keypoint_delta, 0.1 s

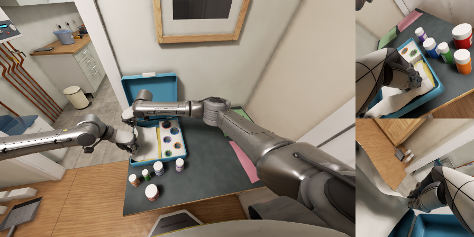R -274 556 489, -4 96 27, -97 2 -23, 0, tips 17 43 135, 26 55 136, 6 56 137, -11 52 132. L -236 556 304, 0 100 0, -99 0 -17, 0, tips 18 -50 135, 26 -57 136, 6 -58 136, -11 -51 132. Base. Head -12 46. Camera 662, 0 72 69, 100 0 0

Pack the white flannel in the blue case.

R503511501501500499501500499t503526489i495485494m500491495r500501500 L503512501499499498499499498t502477491i497515493m500509496 B500500500
